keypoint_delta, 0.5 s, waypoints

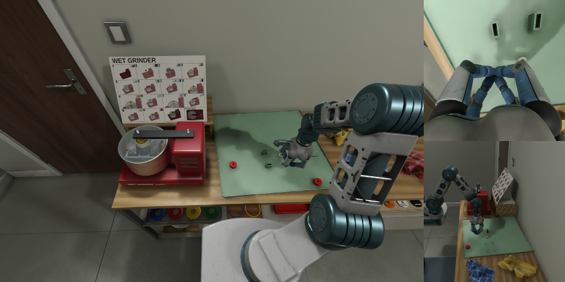R 360 711 431, 1 100 1, 77 -1 64, 6, tips 0 -14 154, 13 0 154, 0 12 154, -12 0 154. Base. Camera 776, 0 79 62, 100 0 0

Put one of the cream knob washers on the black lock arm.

R391430510507500500489500500t500513493i480500487m500478486r522500486 B500500500
